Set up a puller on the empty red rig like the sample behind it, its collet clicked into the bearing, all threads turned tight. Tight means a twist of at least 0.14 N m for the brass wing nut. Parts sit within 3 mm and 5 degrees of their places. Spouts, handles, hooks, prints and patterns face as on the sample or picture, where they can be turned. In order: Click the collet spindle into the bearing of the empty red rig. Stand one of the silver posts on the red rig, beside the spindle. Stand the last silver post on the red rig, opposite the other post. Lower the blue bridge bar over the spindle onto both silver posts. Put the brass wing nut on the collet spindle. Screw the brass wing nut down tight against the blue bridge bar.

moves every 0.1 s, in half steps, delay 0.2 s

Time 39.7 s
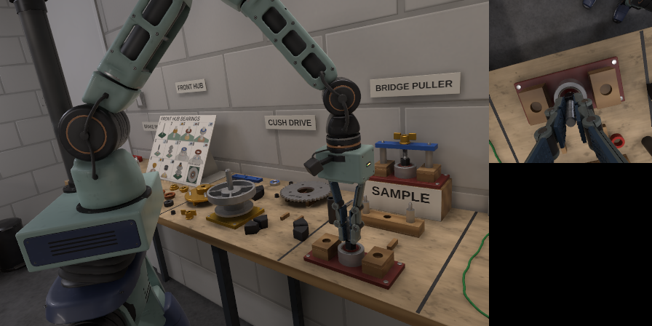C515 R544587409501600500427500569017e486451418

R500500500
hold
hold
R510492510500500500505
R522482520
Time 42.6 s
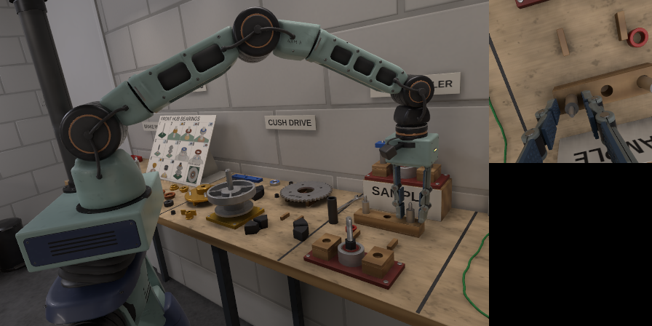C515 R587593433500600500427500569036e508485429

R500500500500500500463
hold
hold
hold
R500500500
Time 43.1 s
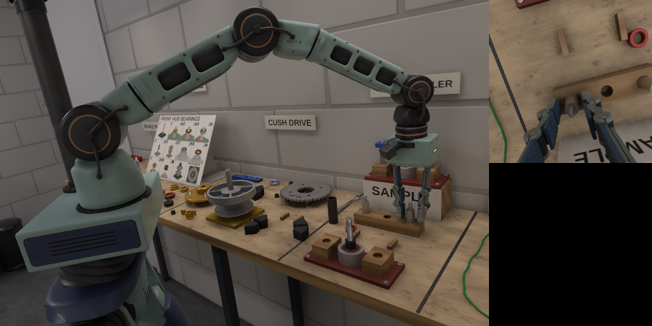C515 R587593433500600500427500569028e508484429

hold
hold
hold
R500486500
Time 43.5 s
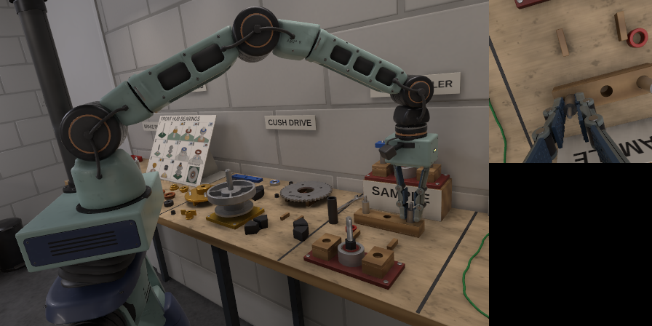C515 R587593434500600500427500569017e508484429

R500472500
R497454497
R492444491
R476454473
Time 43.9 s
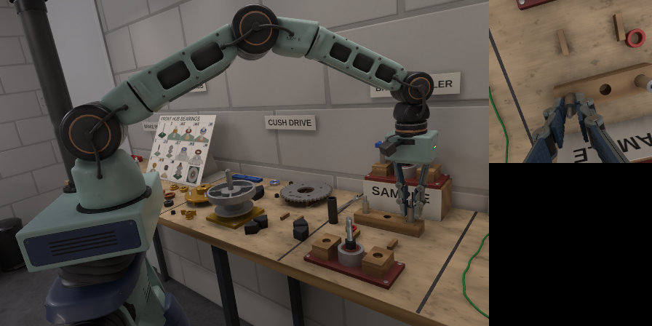C515 R587590434500600500427500569017e508483429

R457474455
R442484438
R436486430
R431488426
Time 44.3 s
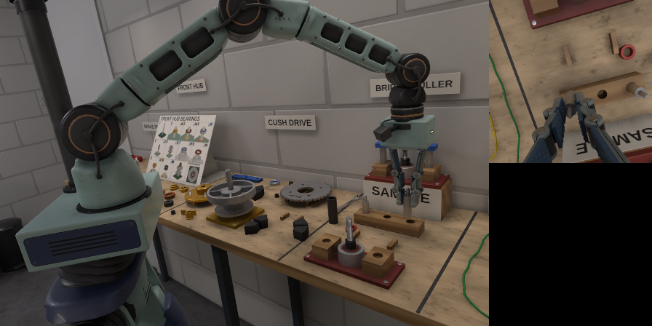C515 R582581428501600500427500569017e503472427

R433488427
R431488426
R433488427e465458477
R445496440e474472481
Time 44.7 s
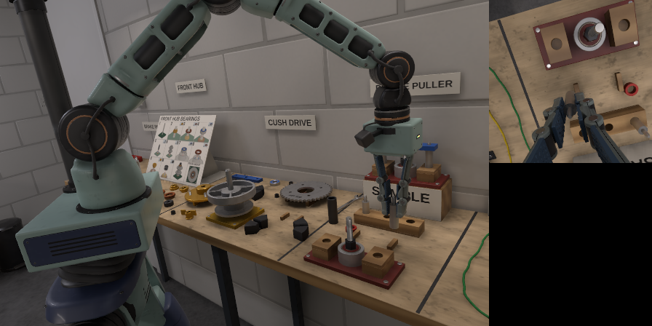C515 R568579413501600500427500569017e495459419

R462506458
R478518477
R492522491
R498518499
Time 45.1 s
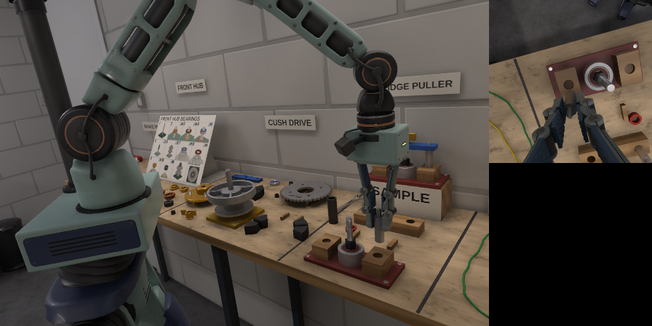C515 R556578400500600500428500569017e489453414

hold
hold
hold
R501504498
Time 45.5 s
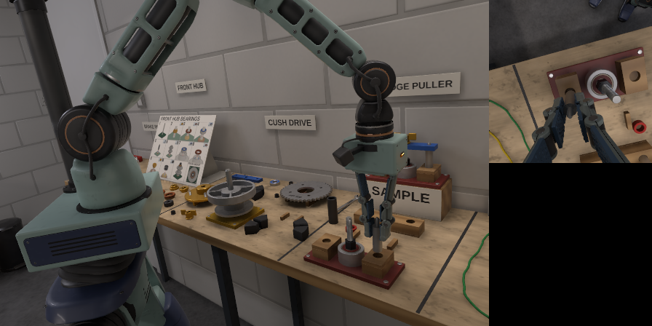C515 R555581399500600500427500569017e490454414

R500508497
R500514497
R500516500
R500516500
